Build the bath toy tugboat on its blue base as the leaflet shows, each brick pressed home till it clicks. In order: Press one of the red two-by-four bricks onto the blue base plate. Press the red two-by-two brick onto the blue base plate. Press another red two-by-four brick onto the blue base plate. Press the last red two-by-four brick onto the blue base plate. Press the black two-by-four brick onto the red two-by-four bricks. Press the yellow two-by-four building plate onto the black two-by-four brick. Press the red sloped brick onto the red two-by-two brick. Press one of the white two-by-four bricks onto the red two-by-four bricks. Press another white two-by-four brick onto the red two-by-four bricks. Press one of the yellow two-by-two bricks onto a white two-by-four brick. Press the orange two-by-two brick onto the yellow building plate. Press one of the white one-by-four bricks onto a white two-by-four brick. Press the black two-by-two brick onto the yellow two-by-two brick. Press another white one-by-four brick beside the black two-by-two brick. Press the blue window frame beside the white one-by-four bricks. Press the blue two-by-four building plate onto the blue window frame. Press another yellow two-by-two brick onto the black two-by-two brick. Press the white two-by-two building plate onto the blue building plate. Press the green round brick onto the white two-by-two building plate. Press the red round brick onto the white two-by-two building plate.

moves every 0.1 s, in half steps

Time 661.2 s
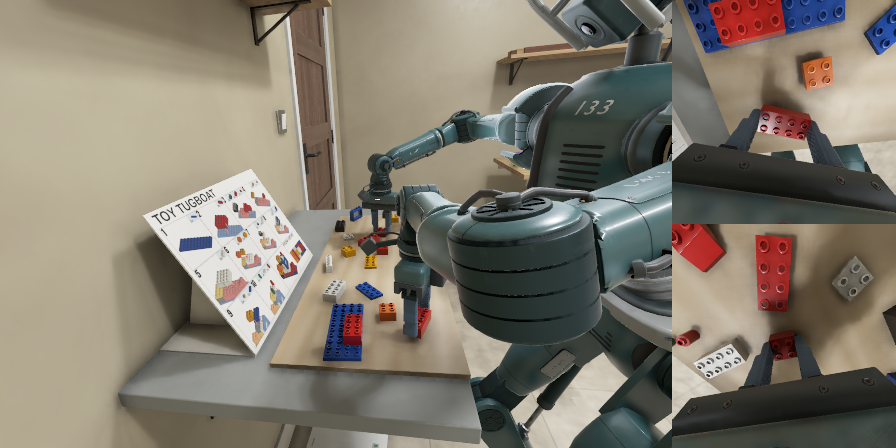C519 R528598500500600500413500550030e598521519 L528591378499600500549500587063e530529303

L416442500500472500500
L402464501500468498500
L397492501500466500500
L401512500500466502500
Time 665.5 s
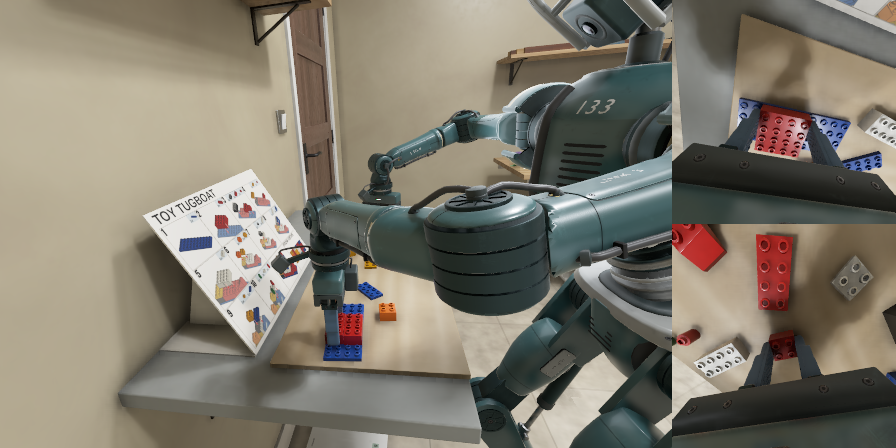C519 R528597500500600500413500550030e598521519 L492595379500600501510499599063e527531312

L507534494
L505530495
L503516497
L500502498500500498500
L500500500
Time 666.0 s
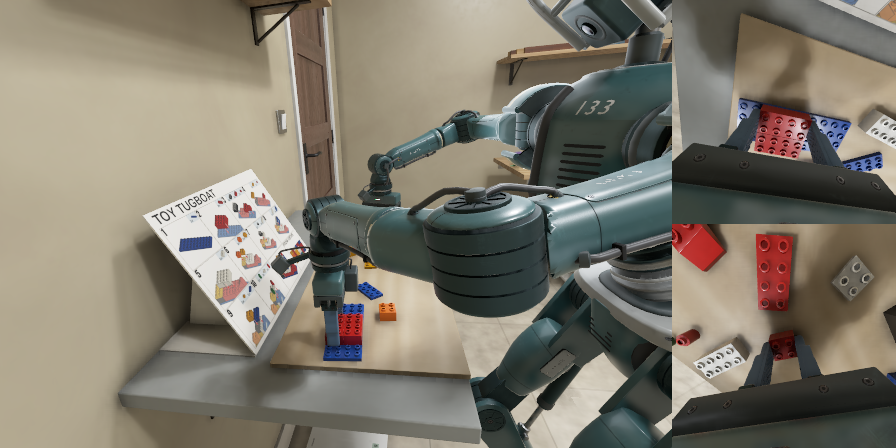C519 R528598500501600500413500550030e598521519 L492595379500600501510499599063e527531312

hold
L500500500
hold
L500500500500500500510
L500500500500500500509
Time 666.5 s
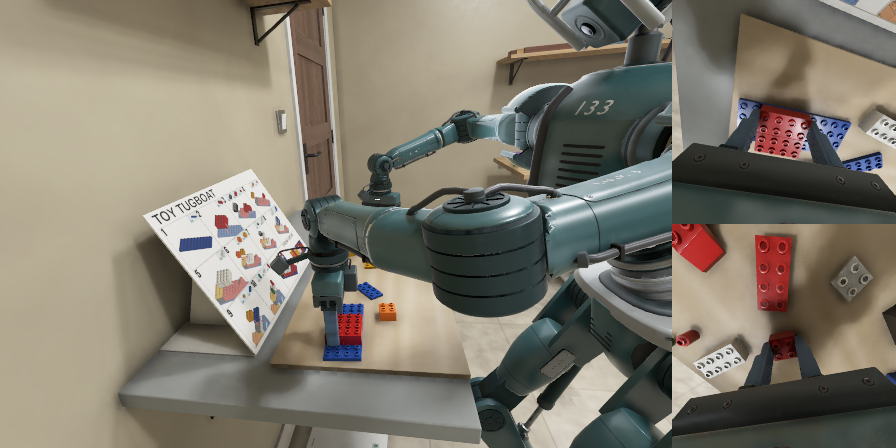C519 R528598500500600500413500550030e598521519 L492595379500600501510499599065e527531312

hold
L500500500
hold
hold
R499490496 L500488500
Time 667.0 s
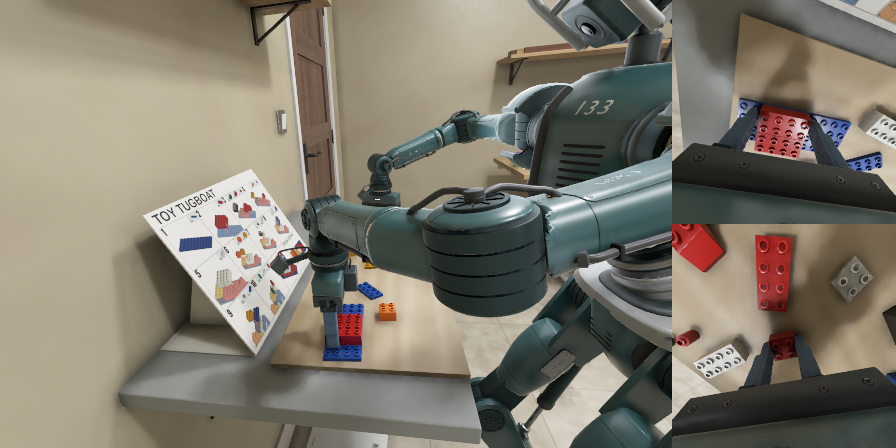C519 R528597500501600500413500550030e598521519 L492594379500600501510499599072e527531312

R498476490 L502474500
R491460473500498502500 L512458491500502500500
R486450452500494500500 L526448479500504500504
R477448423500490500500 L552450460500506500500
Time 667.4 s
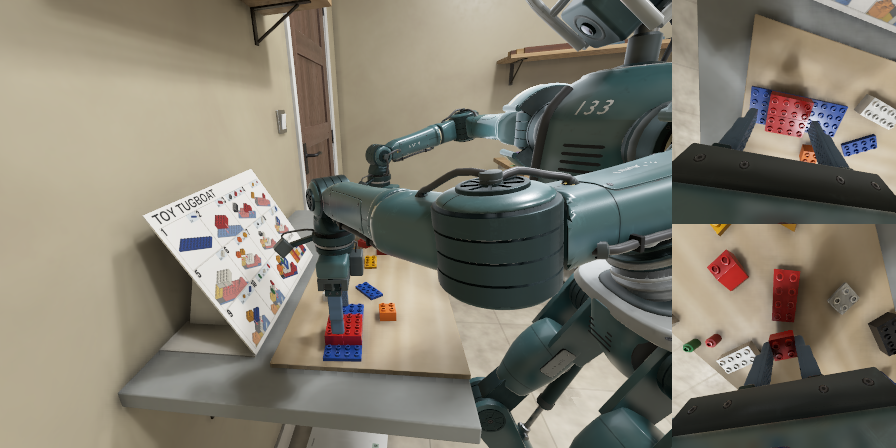C519 R526589493500600500412500547030e596520519 L497585376500600501512499599072e528527309

R471454400500488500500e437486487 L576458442500508500500
R464470379500486500500e416486477 L593474428500510500500
R461486367500484500500 L603490423500510500500
R461498365500484500500 L606500420498512499500
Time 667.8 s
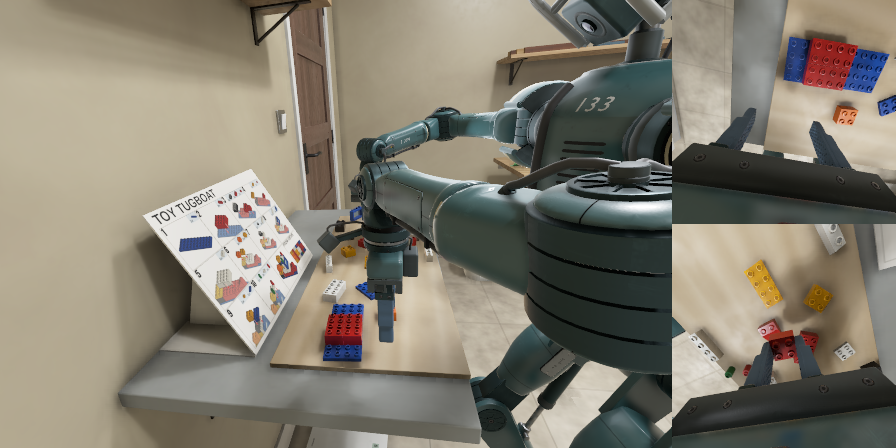C519 R518583466500600501407500537030e579518514 L517581360499600501519499598076e535523290

R460500364498484500500 L606500420498512499500
R460500364498484500500 L601500426500510498500
R460502364498484500500 L589502433500510498500
R458510364500484500500 L564502451
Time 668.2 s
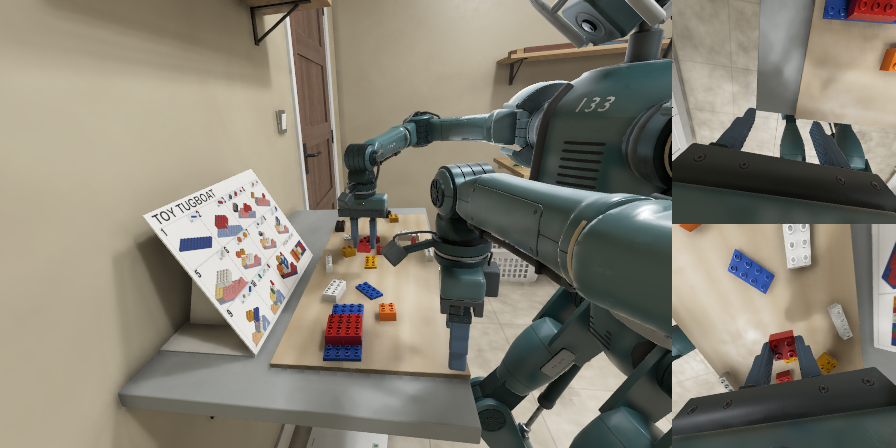C519 R510583436500600500403500526030e557519499 L537580345499600500527500596076e549523272

R459518366500482500500e411494398 L542502469500504498500
R462524369499482502500e424496391 L519502487e514492488
R463524373499484502500 L505500497e502496500
R467528391500488500500 Le499500502
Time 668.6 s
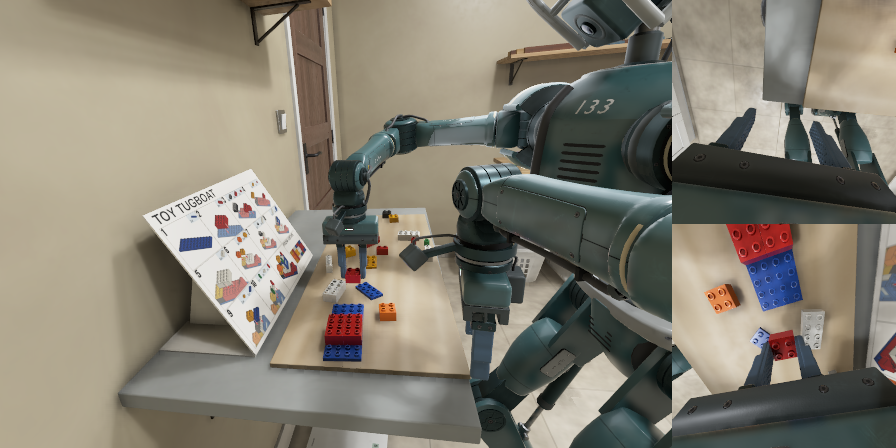C519 R502588408500600500401500514030e540520476 L541581343500600500528500596076e553522268

R473528414500490500500
R482522443499492502500
R489514466
R494506485
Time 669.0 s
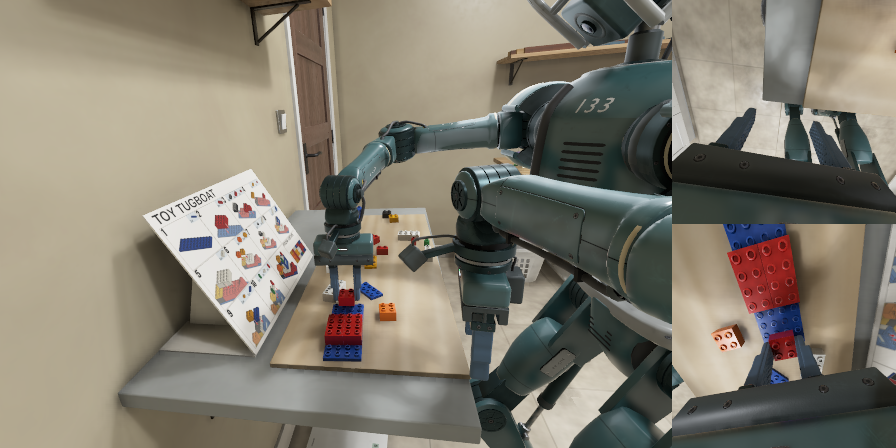C519 R498592397500600500400500509030e535523462 L541581343500600500528500596076e553522268

hold
hold
hold
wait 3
R500504502500500498500
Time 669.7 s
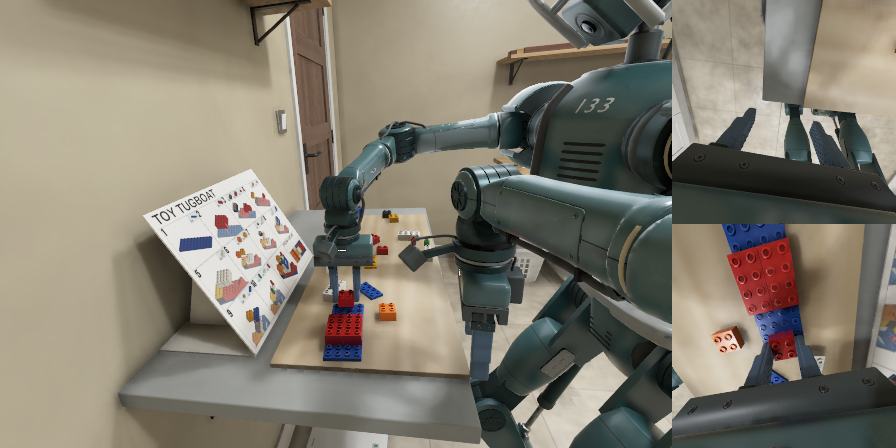C519 R498593397500600500400500509030e535523462 L541581343500600500528500596076e553522268

R502508501
R502510501500500498500
R502510501
R500510500
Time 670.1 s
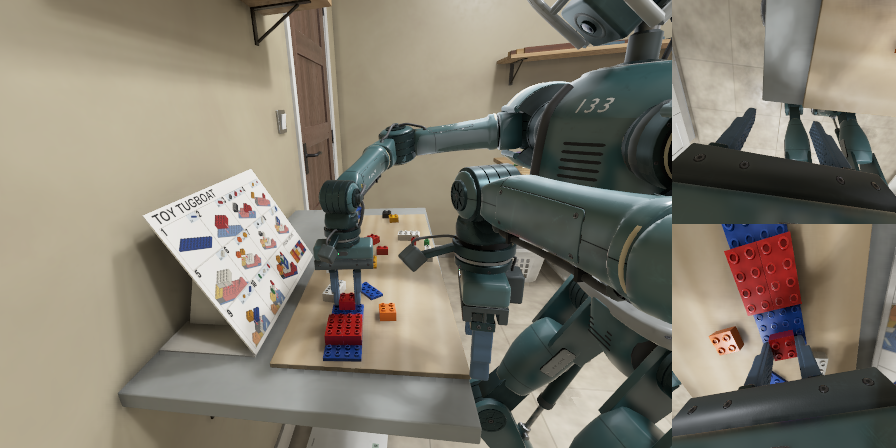C519 R499595397501600500400501509030e535525462 L541581343500600500528500596076e553522268

R500510500
R500510500
R502514501
R503520503
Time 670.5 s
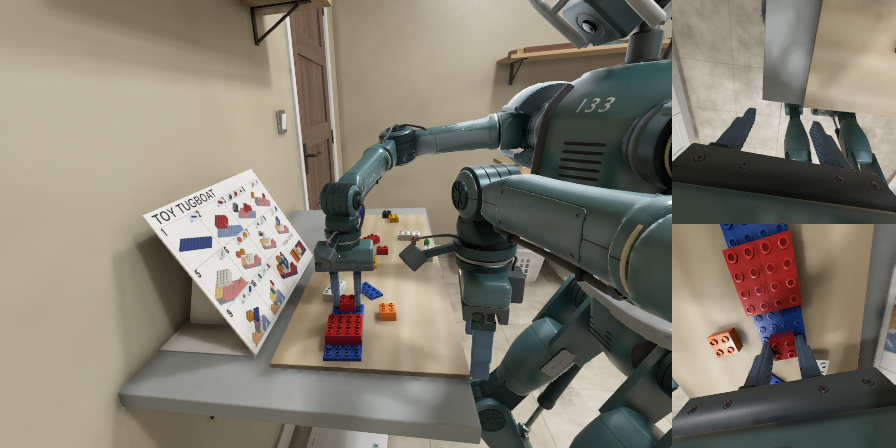C519 R499596397500600499400500509030e535525462 L541581343500600500528500596076e553522268

R505524503501500498500
R505520503
hold
R502510501
R500502500500500498500
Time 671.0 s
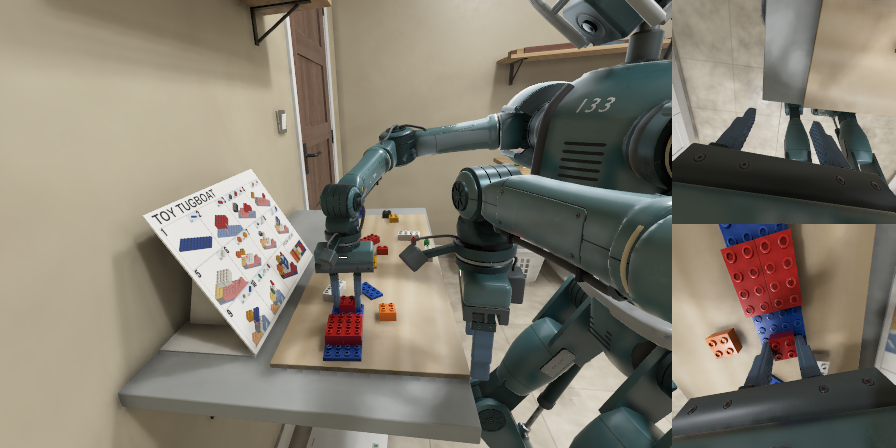C519 R499596397500600500400500509030e535526461 L541581343500600500528500596076e553522268

R500500500
hold
hold
R500500500500500500510
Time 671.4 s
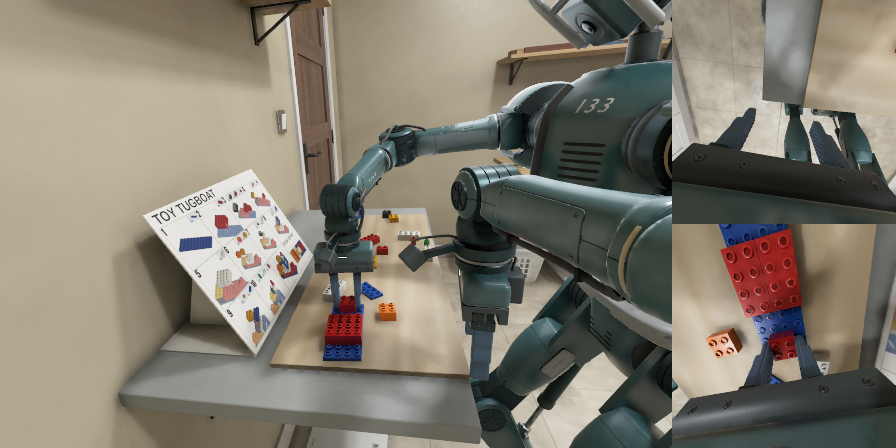C519 R499596397501600500400501509030e535526461 L541581343500600500528500596076e553522268

R500500500500500500509
hold
hold
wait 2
R501488504
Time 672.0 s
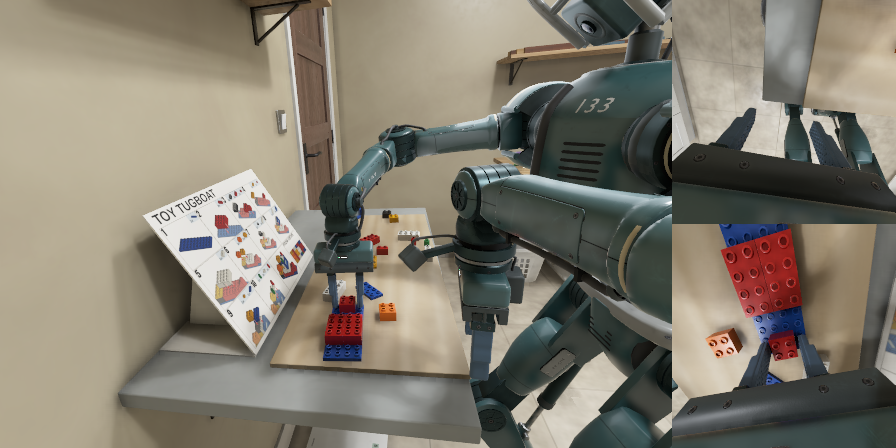C519 R499596397501600500400501509039e535526461 L541581343500600500528500596076e553522268

R502472510500498500500
R504456526500492500500
R509448547500486500536
R517450576500480500500
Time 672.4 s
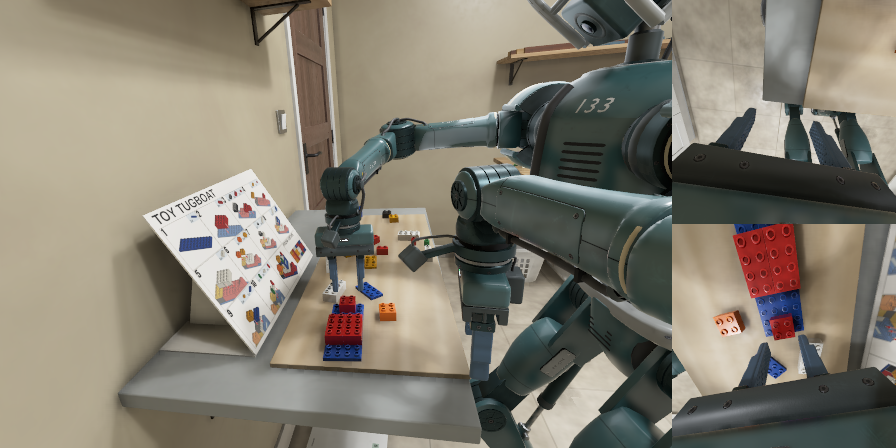C519 R500588403501600500400501504044e536521468 L540581343500600500528500596076e553522268

R522460598500472500500
R525476618500466500500
R527492627500464500500
R527500634500462500500
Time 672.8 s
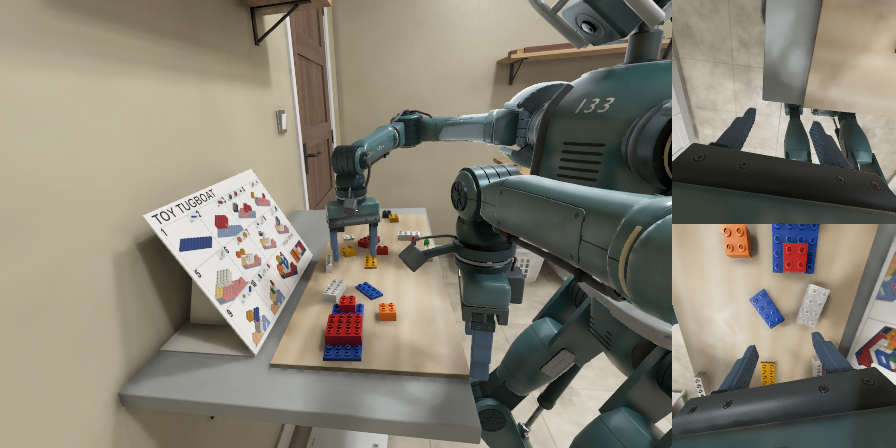C519 R505582427500600499402500480075e547518489 L541581343500600500528500596076e553522268

R527502635502462500500
R527506634502462500500
R528514631502462500500
R528522631502462500500
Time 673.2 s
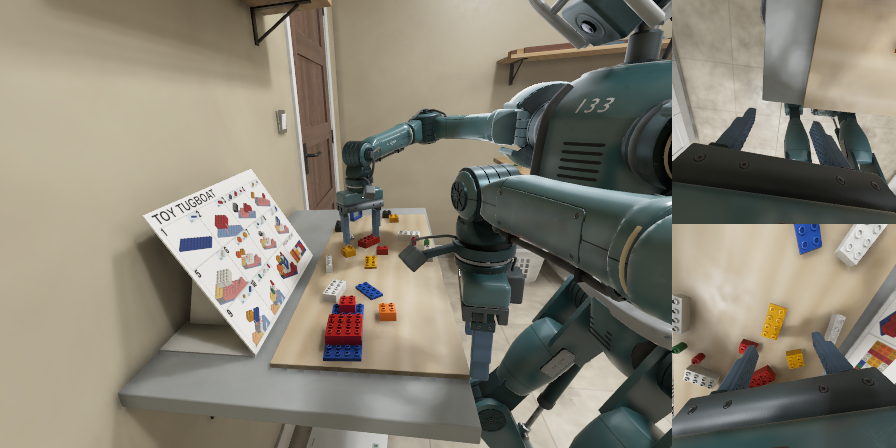C519 R510583456500600500412500453075e566519507 L541581343500600500528500596076e553522268

R526528623502464500500
R520530606502470500500
R517530586500476500500
R512524559500482500500
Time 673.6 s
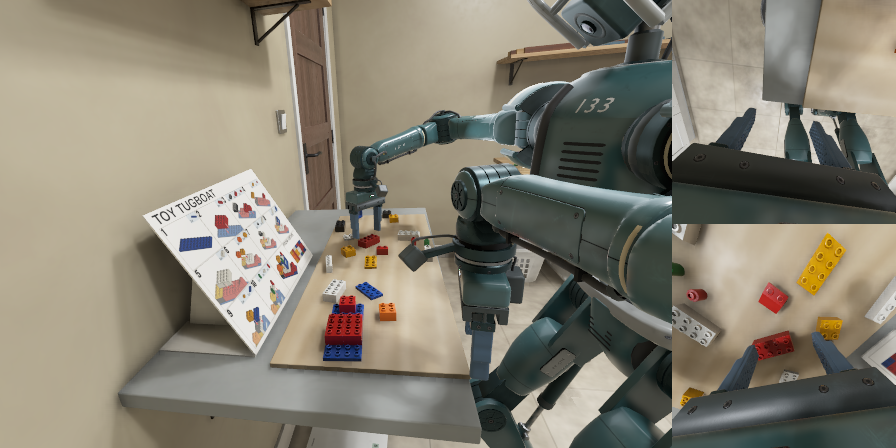C519 R515590479500600500424500435075e581521515 L541581343500600500528500596076e553522268

R507514535502490500500
R502506516502496500500
hold
hold
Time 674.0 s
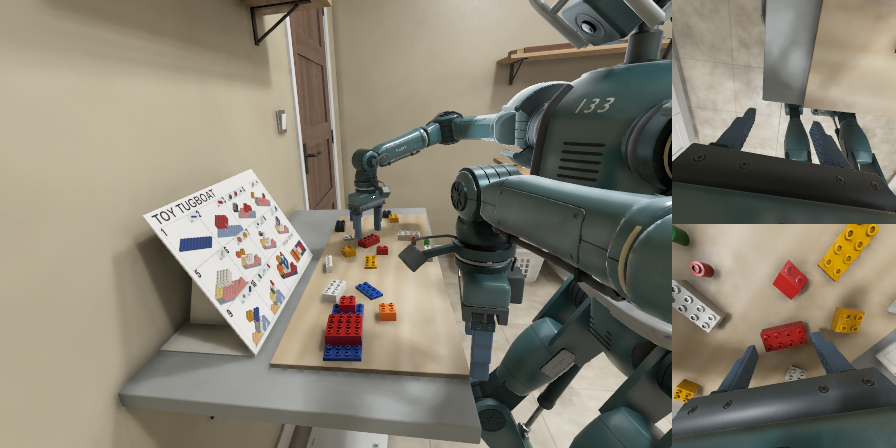C519 R516592484500600500428500431075e583521516 L541581343500600500528500596076e553522268

hold
hold
R500510498e498496500
R500518498500498500500e493498498
R500524498
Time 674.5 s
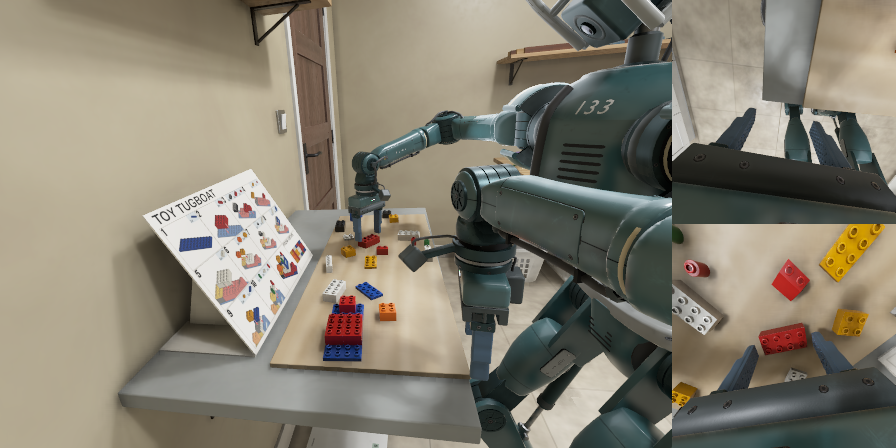C519 R516594484500600500428500430075e582521515 L541581343500600500528500596076e553523268

R502526500
R500520500
R500512500500500500476
hold
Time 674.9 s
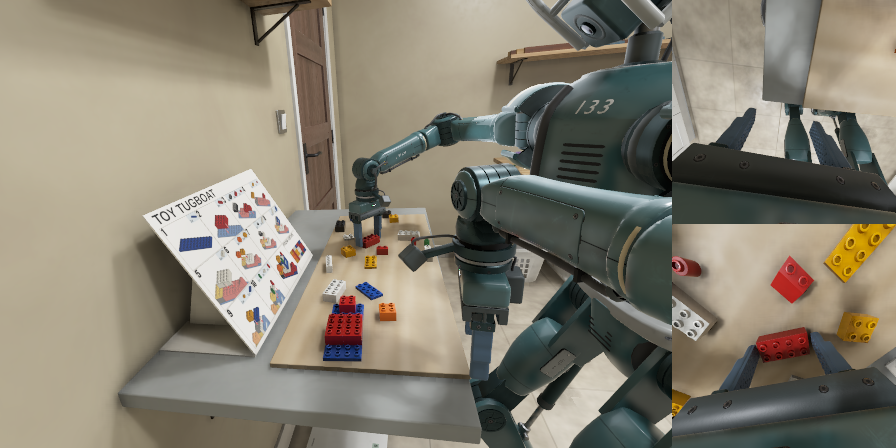C519 R516598484500600500428500430068e582522515 L541581343500600500528500596076e553522268

hold
hold
hold
hold
R497486488500504500500
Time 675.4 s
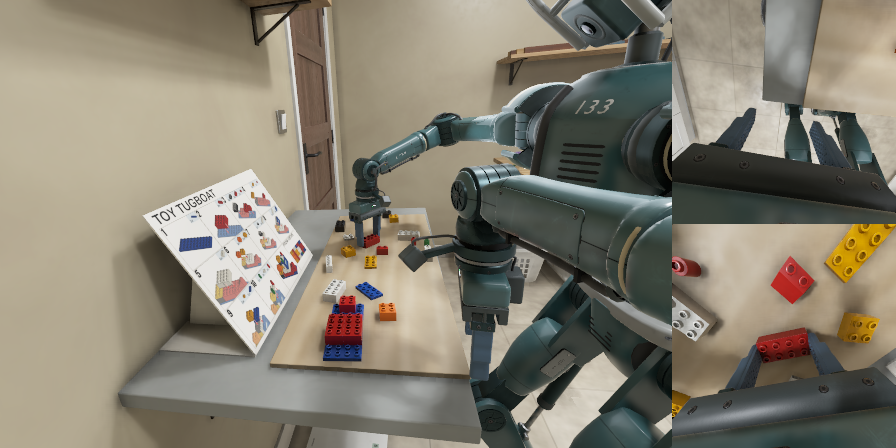C519 R516598484500600500428500431062e582522515 L541581343500600500528500596076e553522268

R494472475500508500500
R490454449500512500500
R486444425500518500500
R482444400500526500500
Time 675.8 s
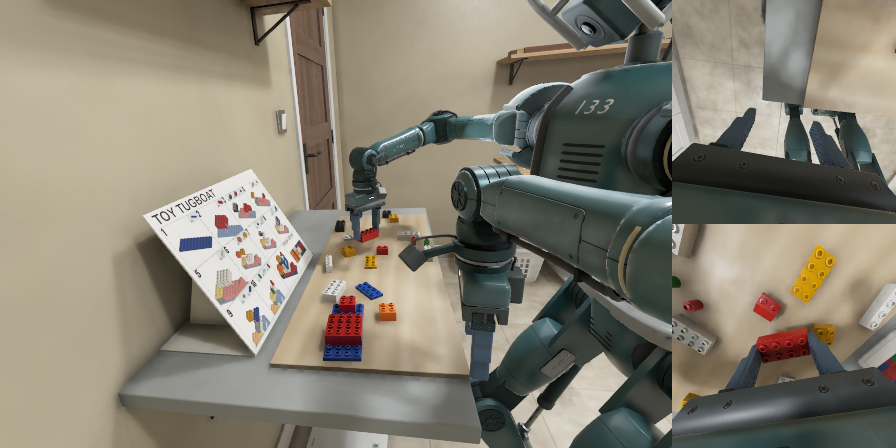C519 R514587471500600501420500439062e577520513 L541581343500600500528500596076e553522268

R475452381498532500500e425482456
R474472370500534500500e414484445
R473488366500534500500e409492432
R473500366498536500500e413500422
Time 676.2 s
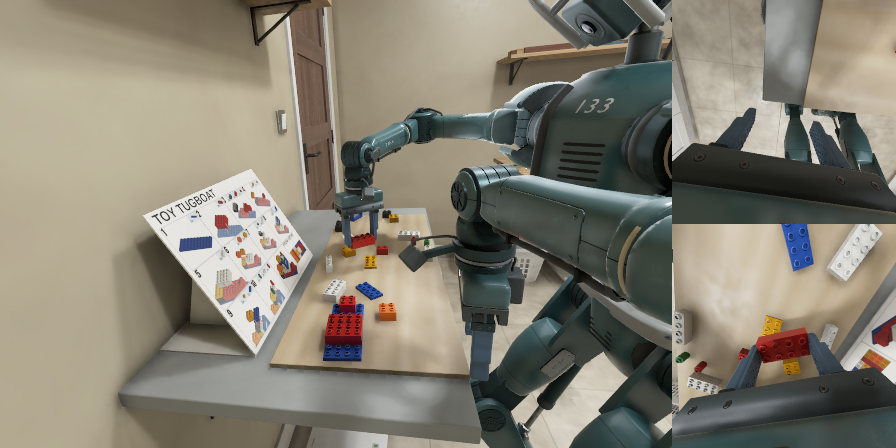C519 R508582443500600501408500461062e559517502 L540581343500600500528500596076e553522268

R473500365498536500500
R475504364498536500500
R475508366498534500500
R474514368498534500500
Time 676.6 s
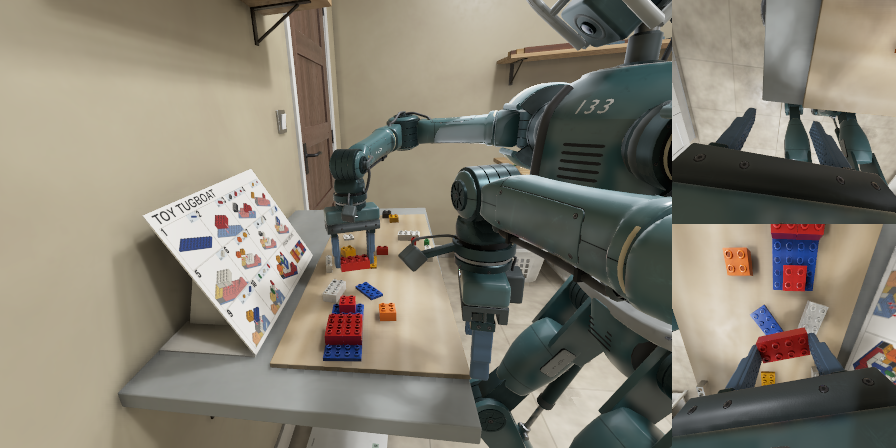C519 R503583414501600500401501486062e542519481 L541581343500600500528500596076e553522268

R473518375500534500500
R477522390500530502500
R483520414499522502500
R488516443499514502500
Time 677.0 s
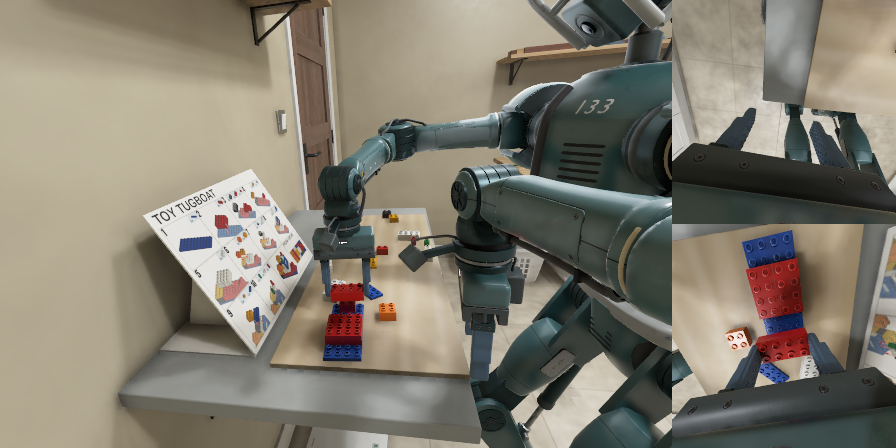C519 R499588392501600500400501506062e534522459 L541581343500600500528500596076e553522268

R492512467498510500500
R497506486
R499500496
hold
hold
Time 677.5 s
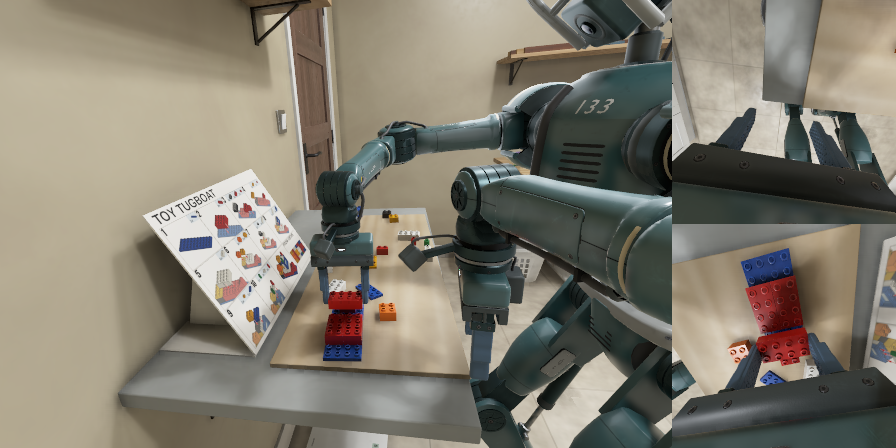C519 R498589389500600500400500509062e533523455 L541581343500600500528500596076e553522268

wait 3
R500504502
R499510502
R500520500
R500528500
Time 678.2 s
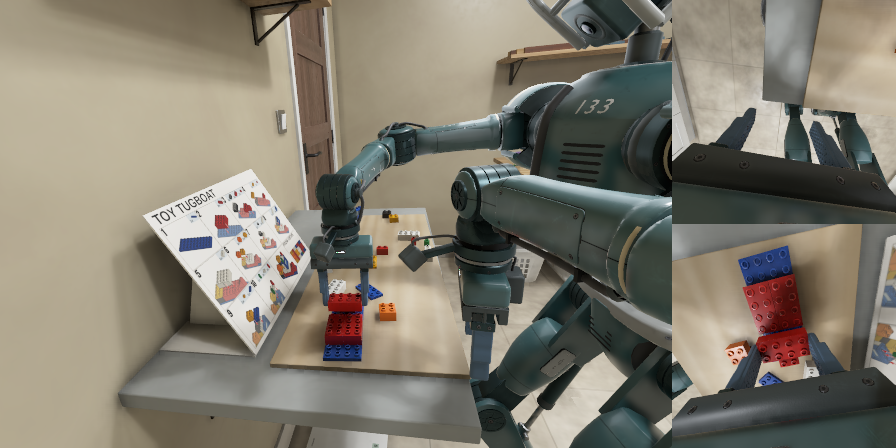C519 R498591389500600500400500509062e533524455 L541581343500600500528500596076e553522268

R500526500
R500524500
R500528500
R500530500
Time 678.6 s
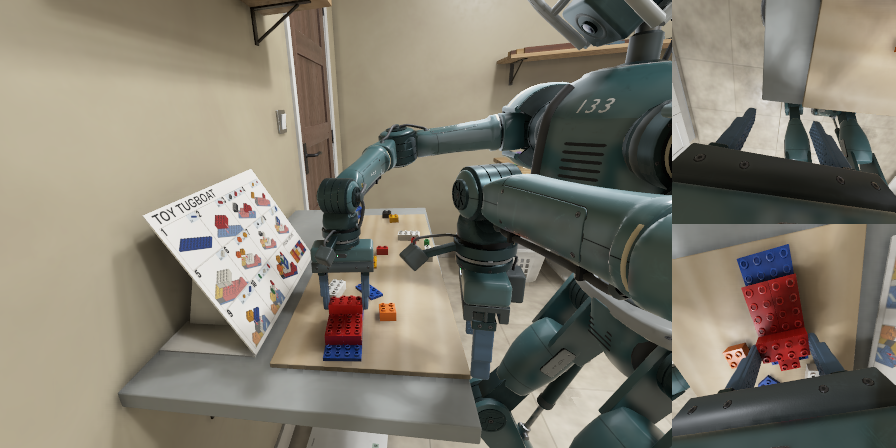C519 R498592389500600499400500509063e533525455 L541581343500600500528500596076e553522268

R500538502504500499500
R502546501
R504548501503498497500
R505542503
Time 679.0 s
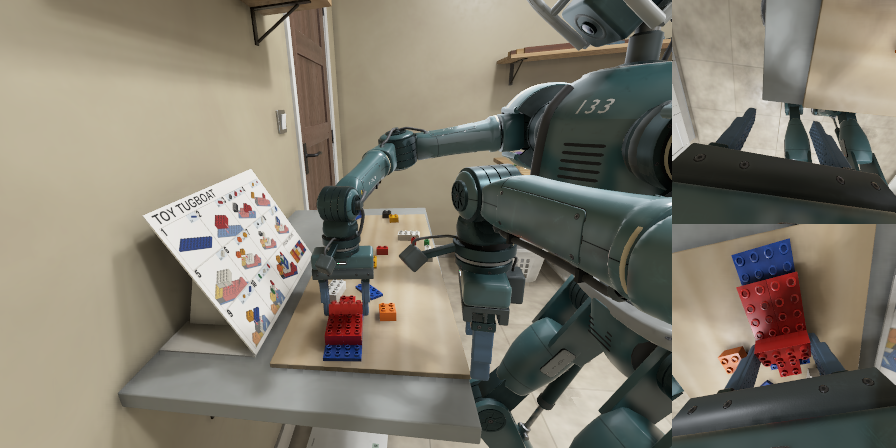C519 R498596389500600500400500509063e533527454 L541581343500600500528500596076e553522268

hold
R505532503503500497500
R502512501502500500500
R500498500
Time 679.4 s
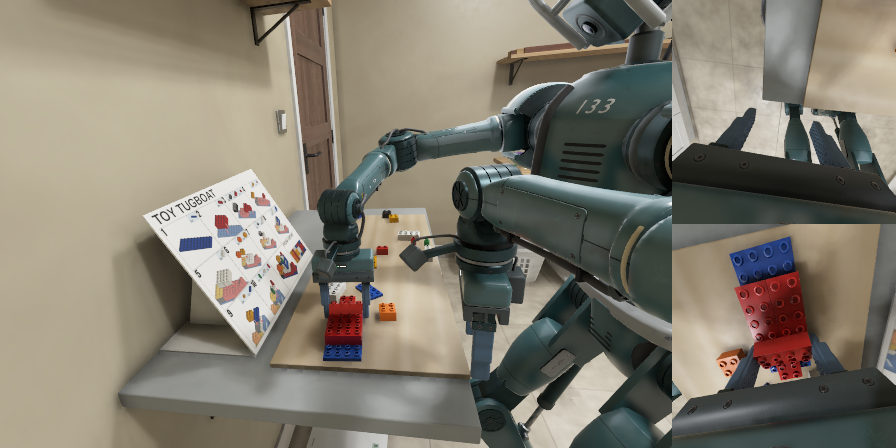C519 R498597389500600500400501509063e534528454 L541581343500600500528500596076e553522268

R500496500
hold
hold
hold
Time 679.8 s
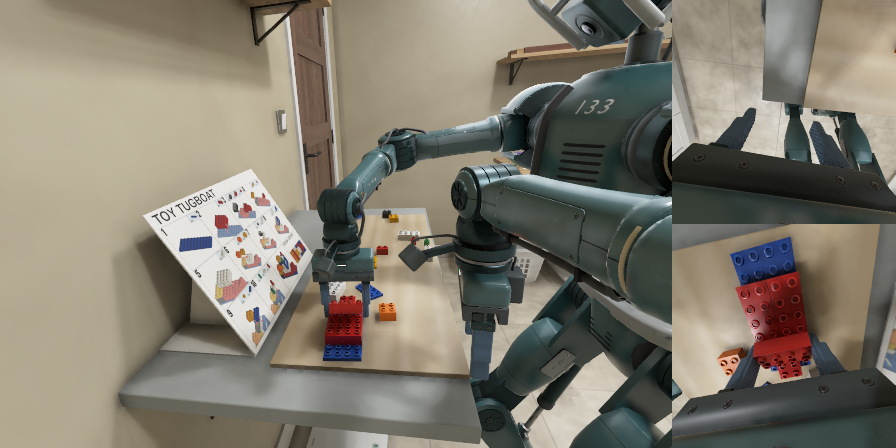C519 R498596389501600500400501509063e533527454 L541581343500600500528500596076e553522268

R498492500
R500482500
R500474500
R502472501
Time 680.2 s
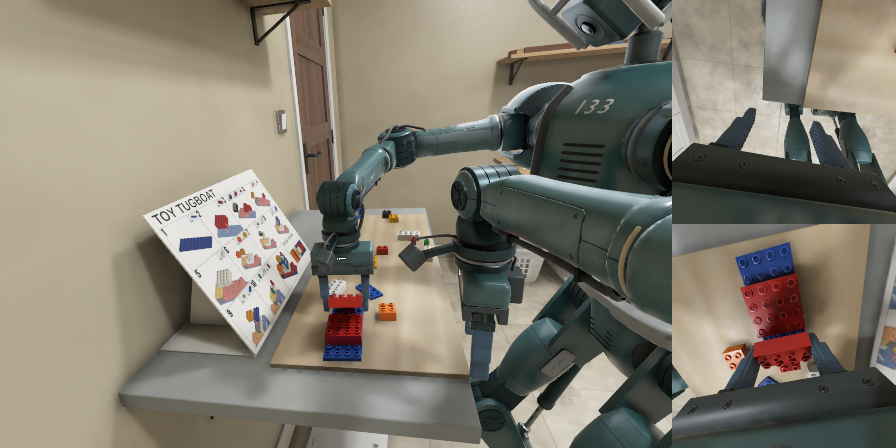C519 R498592389501600500400501509063e533525454 L541581343500600500528500596076e553522268

R512476505
R528480512
R551482524e509482547
R573484536e512476559
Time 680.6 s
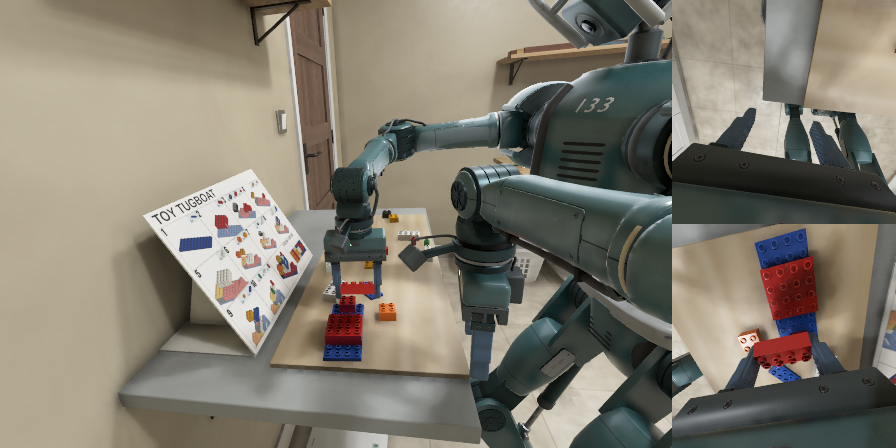C519 R506587393500600500400500509063e534522460 L540580343500600500528500596076e553522268

R584496539e517486562
R589514542
R584532541500500500500
R579550538
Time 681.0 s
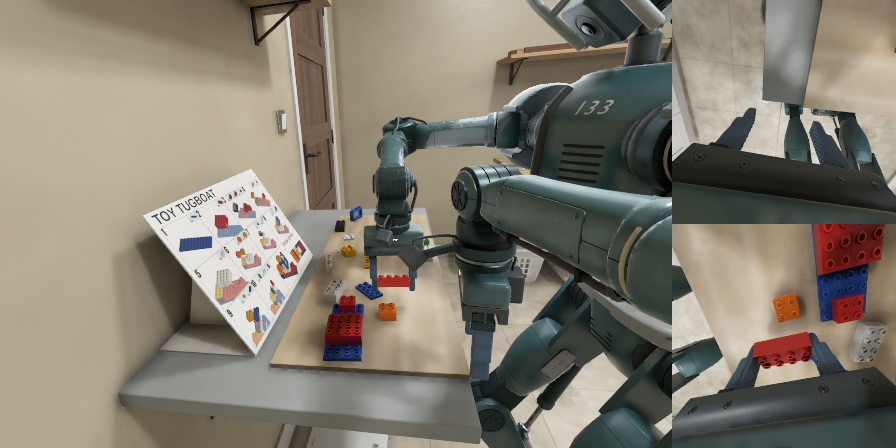C519 R524592402499600500400499509063e539521473 L541581343500600500528500596076e553523268

R561546528
R540536519
R518524508
R504514501
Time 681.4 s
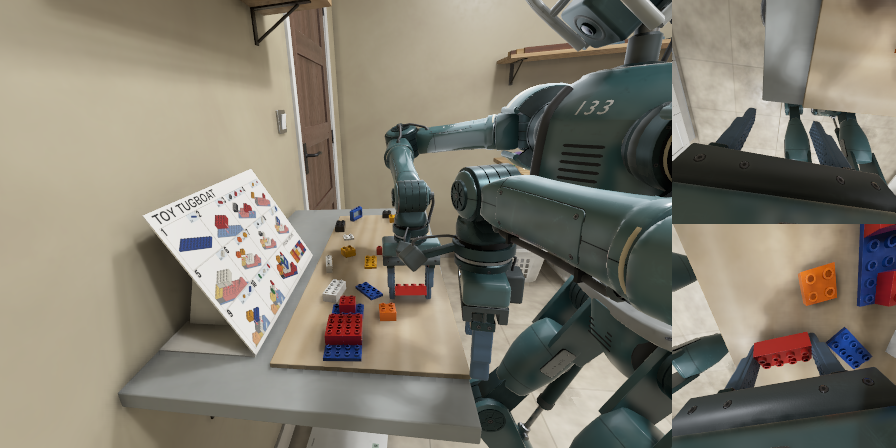C519 R532599405500600500400500509063e541526478 L541581343500600500528500596076e553523268

hold
R498502500500500500512
hold
hold
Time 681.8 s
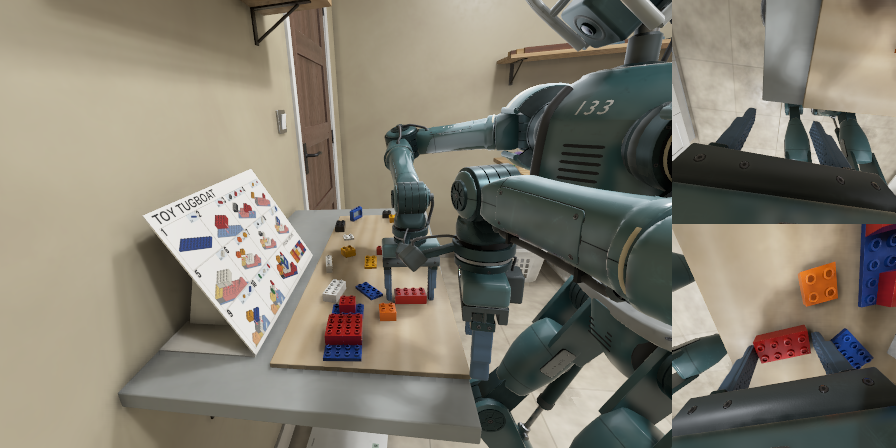C519 R531599405500600500400500509075e541526478 L541581343500600500528500596076e553523268

hold
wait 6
R499494496500498500500
R498490490500496500500
R498492492
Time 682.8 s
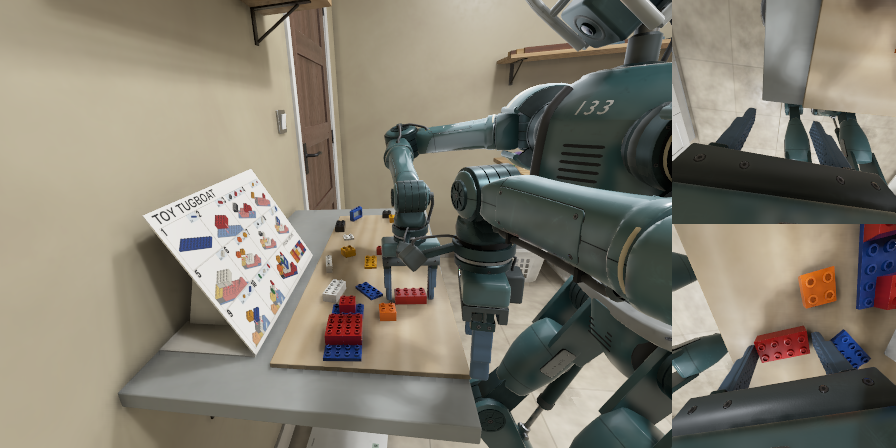C519 R531598404500600500400500508075e541526477 L541581343500600500528500596076e553523268

R497496497500498500476
hold
hold
hold
